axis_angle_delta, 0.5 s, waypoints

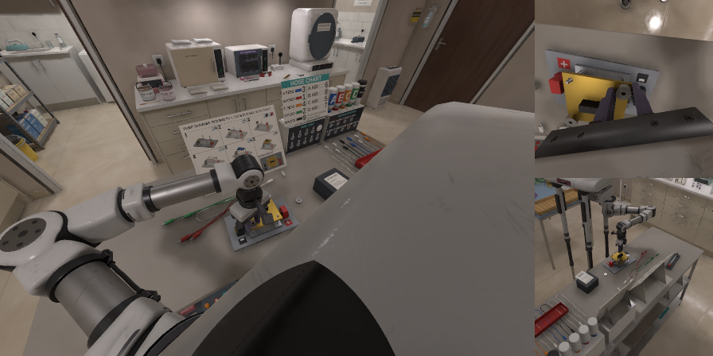R 488 -234 92, 0 0 -100, -8 100 0, 30. Base. Camera 230 -56 594, 53 -49 -69, -68 -73 0

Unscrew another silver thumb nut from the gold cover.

position: 0.0 0.0 0.0; rotation: 0.00 -0.01 -1.00 37.0
base: 0.0 0.0 0.0
